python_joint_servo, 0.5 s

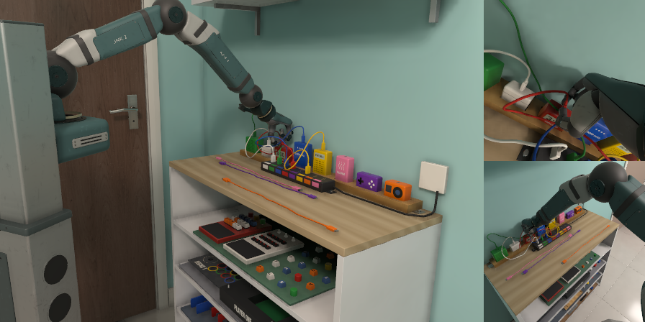R joints 31 58 78 -3 9, 701 -361 81, 22 -2 -98, 77 -61 18, 1, tips 16 35 107, 19 57 109, 7 45 62. Torso joints 712. Base. Camera -671 -816 376, 89 39 -24, 41 -91 1
arm.servo_j([0.541, 1.004, 1.355, -0.055, 0.161])
arm.gripper.move(0.001)
arm.move_thumb(0.016, 0.035, 0.107)
arm.move_index(0.019, 0.057, 0.109)
arm.move_middle(0.007, 0.045, 0.062)
torso.move(0.712)
base.move(0.000, 0.000, 0.000)

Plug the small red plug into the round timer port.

arm.servo_j([0.546, 1.005, 1.353, -0.047, 0.166])
arm.gripper.move(0.000)
arm.move_thumb(0.020, 0.052, 0.097)
arm.move_index(0.022, 0.040, 0.098)
base.move(0.000, 0.000, 0.001)
